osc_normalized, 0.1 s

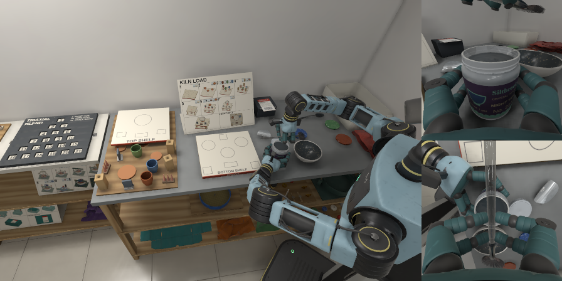R 439 -210 139, 0 0 -100, 68 -74 0, 5, tips 19 -10 107, 19 10 108, -19 10 108, -19 -10 108. L 436 -208 52, 2 -100 -9, -100 -2 0, 77, tips 19 45 131, 19 -48 131, -19 -48 131, -19 45 132. Base. Camera 263 621 918, 41 -57 -72, -80 -60 2

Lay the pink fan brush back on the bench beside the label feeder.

[0.045, -0.118, 0.020, 0.000, 0.000, 0.000, 1.00, 0.000, 0.000, 0.000, 0.000, 0.000, 0.000, 0.000, 0.000, 0.000, 0.000, 0.000, 0.000, 0.000, 0.000, 0.000, 0.000, 0.000, 0.000, -0.11, 0.000, 0.000, 0.000, 0.000, 0.000, 0.000, 0.000, 0.000, 0.000, 0.000, 0.000, 0.000, 0.000, 0.000, 0.000]
